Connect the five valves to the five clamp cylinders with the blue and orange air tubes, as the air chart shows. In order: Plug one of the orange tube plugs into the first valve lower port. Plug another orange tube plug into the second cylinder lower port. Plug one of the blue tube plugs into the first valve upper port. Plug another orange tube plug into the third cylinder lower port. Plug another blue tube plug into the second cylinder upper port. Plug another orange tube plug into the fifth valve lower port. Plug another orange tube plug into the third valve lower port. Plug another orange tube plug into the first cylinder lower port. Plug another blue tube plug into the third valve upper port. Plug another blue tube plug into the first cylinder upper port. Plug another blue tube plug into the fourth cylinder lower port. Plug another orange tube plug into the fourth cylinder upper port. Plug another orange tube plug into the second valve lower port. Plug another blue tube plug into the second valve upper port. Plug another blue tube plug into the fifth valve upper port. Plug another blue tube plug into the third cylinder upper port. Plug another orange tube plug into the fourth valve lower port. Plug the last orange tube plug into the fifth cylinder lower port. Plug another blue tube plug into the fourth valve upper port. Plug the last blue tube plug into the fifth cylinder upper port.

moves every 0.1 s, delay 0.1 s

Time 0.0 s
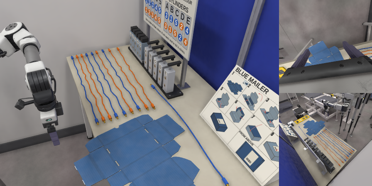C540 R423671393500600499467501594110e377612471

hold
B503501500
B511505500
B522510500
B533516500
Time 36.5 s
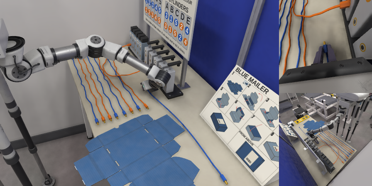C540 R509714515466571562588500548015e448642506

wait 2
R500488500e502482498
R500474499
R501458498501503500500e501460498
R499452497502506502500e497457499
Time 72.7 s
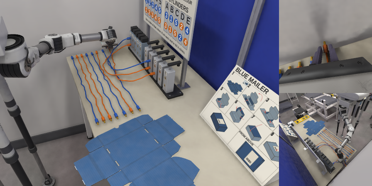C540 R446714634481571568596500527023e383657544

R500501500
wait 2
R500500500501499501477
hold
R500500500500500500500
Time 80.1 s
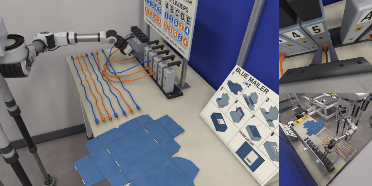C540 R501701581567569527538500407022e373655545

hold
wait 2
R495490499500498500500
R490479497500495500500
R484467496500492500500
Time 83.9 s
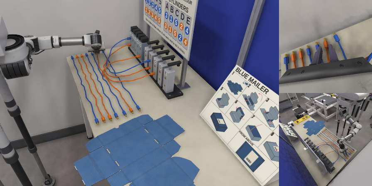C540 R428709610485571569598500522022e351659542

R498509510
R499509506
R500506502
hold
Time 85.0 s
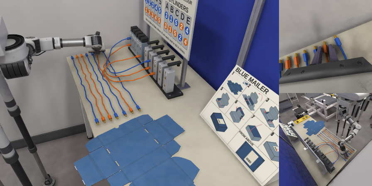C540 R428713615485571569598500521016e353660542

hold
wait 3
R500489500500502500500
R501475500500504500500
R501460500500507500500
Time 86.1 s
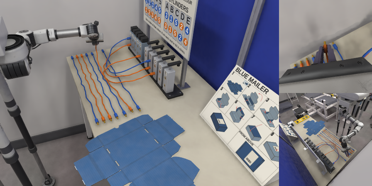C540 R429692614495570571600500507014e347650542

R531484491500519500500
R535493490500519500500
R536496489500519500500
R536497489500519500500
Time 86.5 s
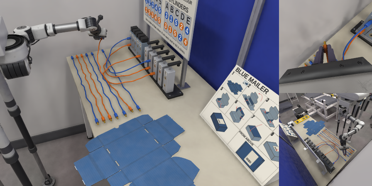C540 R442683611513570570598500481014e347646543

R535497489500519500500e506495502
R536498488499519500500
R536498488499519499500
R535497488500519499500
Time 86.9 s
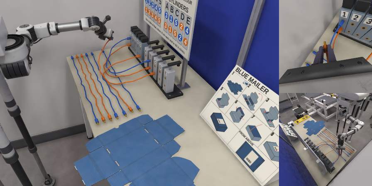C540 R457682605532571563589501454014e351644544

R535497488500520500500
R535498488500520500500
R533501489500519500500
R529510491500518499500
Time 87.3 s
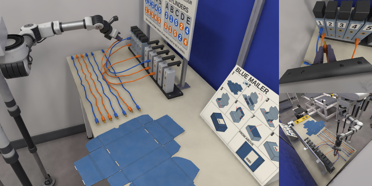C540 R473681600549571551571500430014e357644545

R524519494500517499500
R516525498500514500500
R511526501500511500500
R508526502500509500500
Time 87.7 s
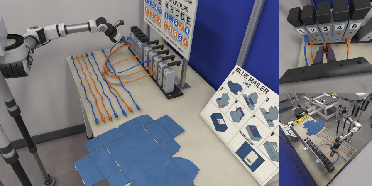C540 R483688598560571537552500415014e362648546

R508525502500508500500
R507522501500507500500
R505518501500506500500
R502510500
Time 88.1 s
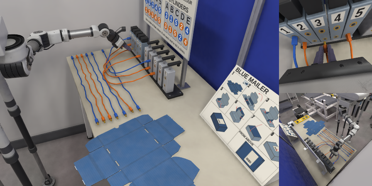C540 R487699598565571529541500409014e366654545

R500503500
hold
hold
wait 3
R504499502
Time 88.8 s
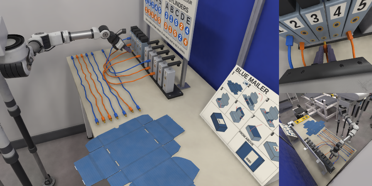C540 R487702598565571528539500408014e366656545

R508498504
R509498503499499500500
R508499503
R508499503500500499500
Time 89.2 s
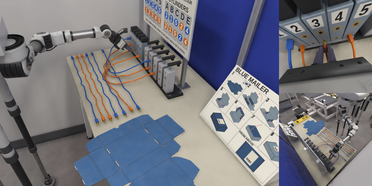C540 R489701599565571527539500408014e369655545

R508500504
R509499504
R509499504
R509499504
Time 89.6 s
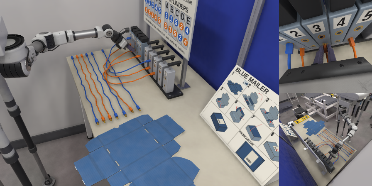C540 R492701601565571527539499408014e373655545

R508499504
R507499503
R506499502
R503499501
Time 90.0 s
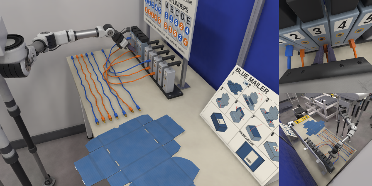C540 R493701601564572527539499408014e375655545

R499499500
R499499499
R499499499
hold
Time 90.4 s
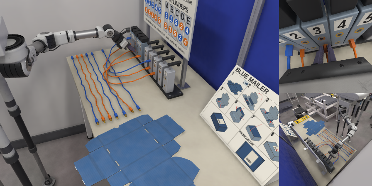C540 R493701601565571528539500408014e373655545

hold
R499499499500500500515
R499499499500500500508
hold
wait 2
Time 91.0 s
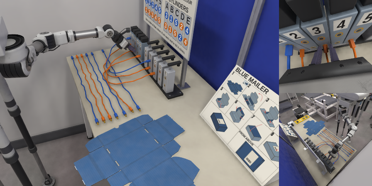C540 R493701601565570528539500408029e373655545

hold
hold
hold
R496489498500503500500
R491478495500506500500
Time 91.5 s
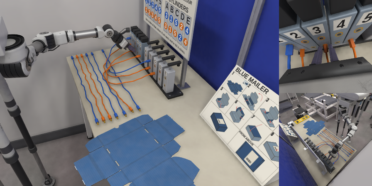C540 R493701601565570528539500408022e373655545

R485465491500508500500
R483460485500511500500
R486464471500514500500
R491476456499516501500
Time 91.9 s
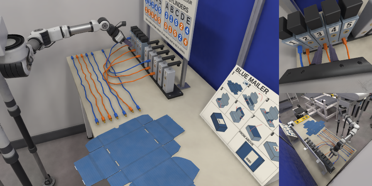C540 R487688597568570520528500404022e366650546

R496492447499516501500
R501503443500515500500
R503509441500515500500
R504509441499515500500
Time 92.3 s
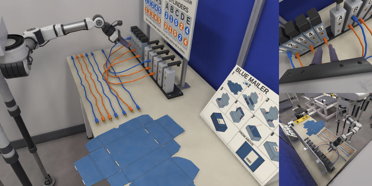C540 R485682576571570505506500400022e358650545

R503509441499514501500
R503509441499514501500
R503508442499515500500
R503508442500515500500
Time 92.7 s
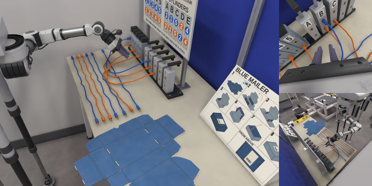C540 R486685551570571490485500401022e356653544

R502509442500514500500
R502508442500514500500
R502508442499514500500
R502508442499514501500
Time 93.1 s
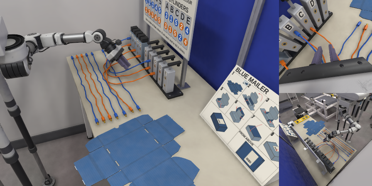C540 R487689525566571475465501406022e358656544

R502508443500514501500
R502508443500515500500
R502507443500515500500
R501508444500514500500
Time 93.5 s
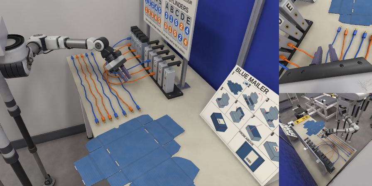C540 R487692500559571462446500416022e365658544

R501512450499515500500
R500516459499517500500
R499521474500518500500
R498523487500518500500
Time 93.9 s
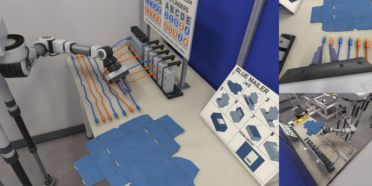C540 R487697479549571449428500431022e375662543

R498520495499515500500
R498515499500511500500
R499508500
hold
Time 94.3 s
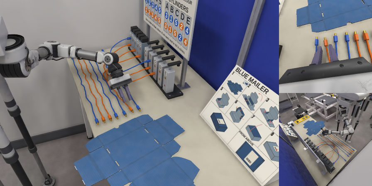C540 R487706475536571439414500449022e380667541

R500500500500500500500
hold
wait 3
R505503494
R509506487
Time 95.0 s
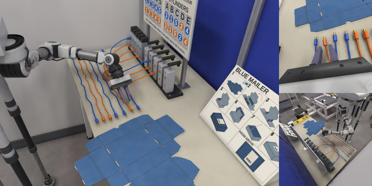C540 R486706475536571439414500450022e380667541

R510510485500499500500
R508511487
R505511492
R503510495
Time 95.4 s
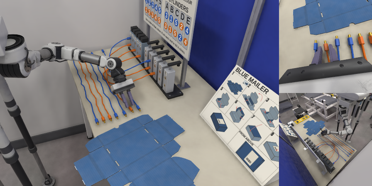C540 R490710470536571439414500449022e385668540

hold
hold
R500500501
hold
R500500500500500500478
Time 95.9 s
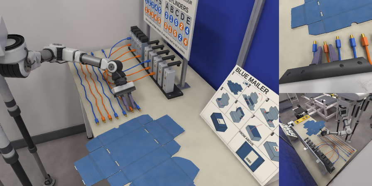C540 R491712468536571439414500449022e386670539

hold
hold
hold
hold
hold
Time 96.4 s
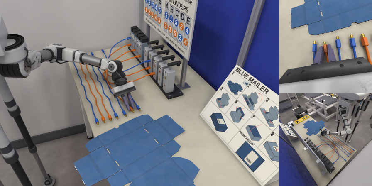C540 R491712468536571439414500449014e386670540

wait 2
R500488501500498500500
R501474501500495500500
R501460500500493500500
R501451501500491500500
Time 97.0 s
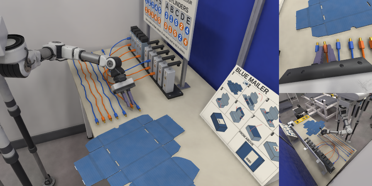C540 R491705469539571441417500445014e386667541

R502449511500488500500
R503455522500486500500e490476507
R504471537500483500500e482485505
R504486550500481500500
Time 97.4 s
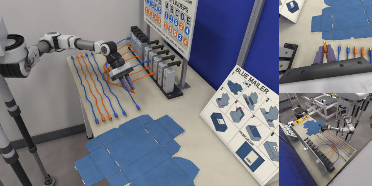C540 R492685475549571450429500430014e384655544

R505494557500481500500
R505497558500481500500
R504498558500480500500
R504497559501480500500
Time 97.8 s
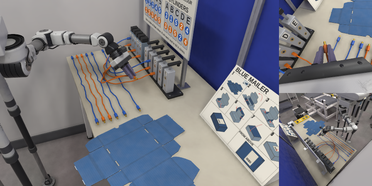C540 R495682500562571465452499412014e373652546

R504497559501481500500
R504497558500481500500
R503497558500480500500
R503497559501480500500
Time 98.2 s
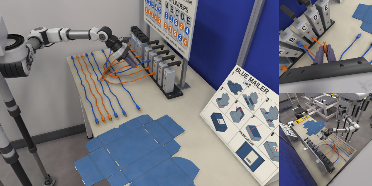C540 R496681525569571485479499402014e367649546

R503498558501481500500
R503500555500481500500
R505509545500481500500
R507519533501482500500
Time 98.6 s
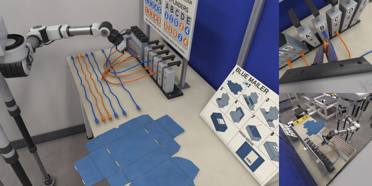C540 R498681550570571505508499400014e366647546

R507525520501486500500
R506527510500489500500
R507527505500490500500
R507527504501491500500
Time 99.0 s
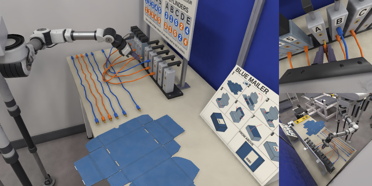C540 R501692557567571519528499404014e370650546

R506523503501492500500
R504518503500494500500
R502510502500496500500
hold
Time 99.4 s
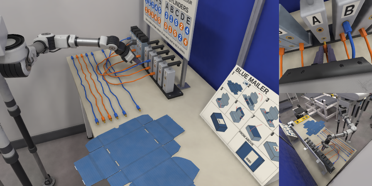C540 R503701559565571526538499407014e374656545

hold
hold
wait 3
R504499502
R508499503500500501500
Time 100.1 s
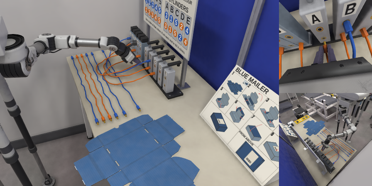C540 R503701559565571527538500408014e375657545

R509499503
R507499504
R507499504
R508500504
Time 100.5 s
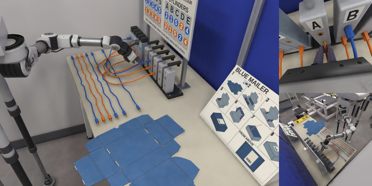C540 R507701560564572527538500408014e379656545

R509499504
R509499504
R509499504
R508499503
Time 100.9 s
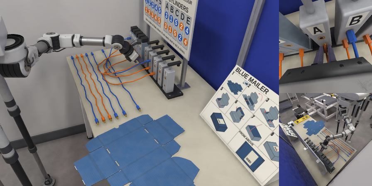C540 R509701561563573526539500408014e382655544

hold
hold
R502499501
R499499500
R498499499
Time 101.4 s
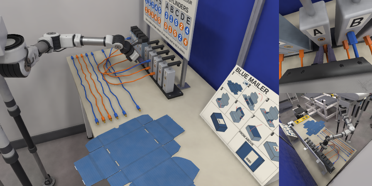C540 R509701561563573527539500408014e382655544

hold
R499499499
hold
R499499499500500500515
R499499499500500500508
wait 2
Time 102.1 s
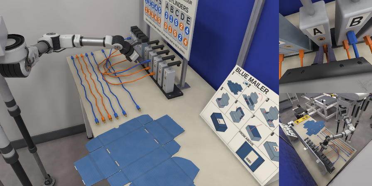C540 R509701561564572527539500408014e381656544

hold
hold
hold
hold
R495491498500497500500
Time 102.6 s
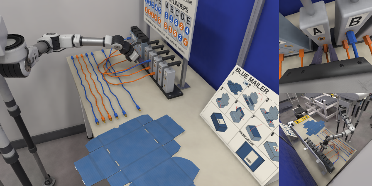C540 R509701561564572527539500408022e381656544

R490479497500494500500
R484467496500492500500
R480461496500489500500
R474466503500485500500
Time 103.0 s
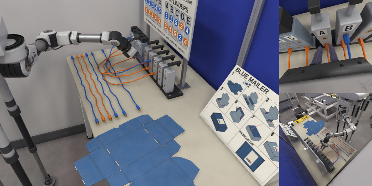C540 R504690560561572533547500412022e378653545

R470476512500483500500
R468490523500482500500
R468502529500482500500
R467509532500481500500
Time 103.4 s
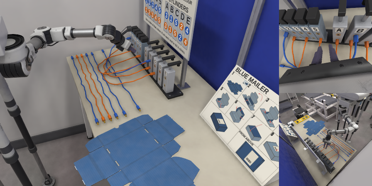C540 R491682567552571547568500427022e372648546

R467509533500481500500
R467509533500482500500
R466510532501482500500
R466510531501481500500
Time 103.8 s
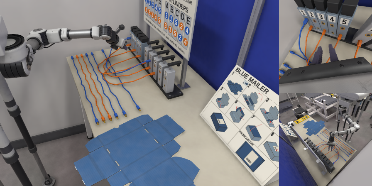C540 R477686581537572559585499448022e366651546

R466509532500481500500
R467509532500482500500
R466509531500482501500
R466509530500481501500e497499500
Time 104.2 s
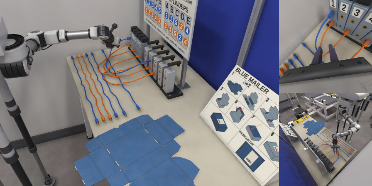C540 R462690595519571567596499473022e362653545

R467509530501481500500
R467509530501482500500
R469510527500482500500
R475513520500482500500
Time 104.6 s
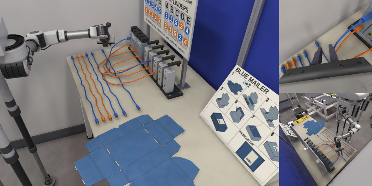C540 R448695608500571570600500501022e360654545

R482517513501482500500
R489520507501482500500e518503501
R494521503500483500500e523496503
R497518501500486500500e520495502
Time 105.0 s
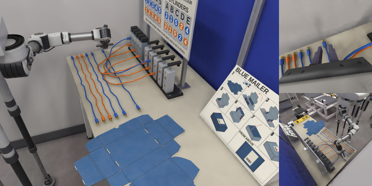C540 R441702613481571568596500527022e365656545

R498513499500490500500e515498501
R499506499500495500500e509499501
hold
hold
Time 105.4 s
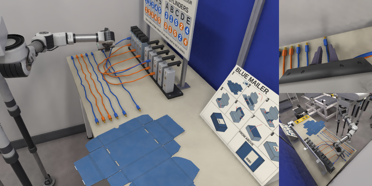C540 R440707613472571565592500539022e372655545

R501500500500500500500
hold
hold
hold
R497503507
